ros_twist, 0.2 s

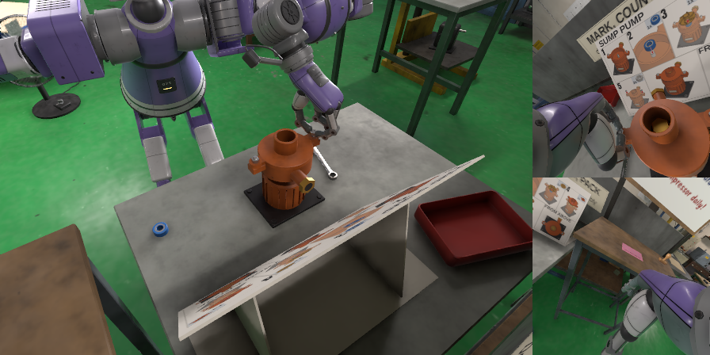R 420 -434 217, 0 0 -100, 100 0 0, 96, tips 15 -12 123, 21 106 124, 4 106 125, -13 107 122. L 508 238 142, 0 -1 -100, -84 -54 1, 2, tips 17 -34 106, 18 -57 108, 6 -45 63, -10 -43 57. Base. Camera 959 -34 550, -66 24 -71, 36 93 -2

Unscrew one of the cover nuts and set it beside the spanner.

right_twist: {linear: {x: 0.000, y: 0.000, z: 0.000}, angular: {x: 0.00, y: 0.00, z: 0.00}}
right_gripper: {position: 0.096}
right_thumb: {thumb_x: 0.000, thumb_y: 0.000, thumb_z: 0.000}
right_index: {index_x: 0.000, index_y: 0.000, index_z: 0.000}
right_middle: {middle_x: 0.000, middle_y: 0.000, middle_z: 0.000}
right_ring: {ring_x: 0.000, ring_y: 0.000, ring_z: 0.000}
left_twist: {linear: {x: -0.004, y: -0.002, z: 0.001}, angular: {x: 0.00, y: -0.01, z: 2.16}}
left_gripper: {position: 0.001}
left_thumb: {thumb_x: 0.000, thumb_y: 0.000, thumb_z: 0.000}
left_index: {index_x: 0.000, index_y: 0.000, index_z: 0.000}
left_middle: {middle_x: 0.000, middle_y: 0.000, middle_z: 0.000}
left_ring: {ring_x: 0.000, ring_y: 0.000, ring_z: 0.000}
cmd_vel: {linear: {x: 0.000, y: 0.000}, angular: {z: 0.00}}
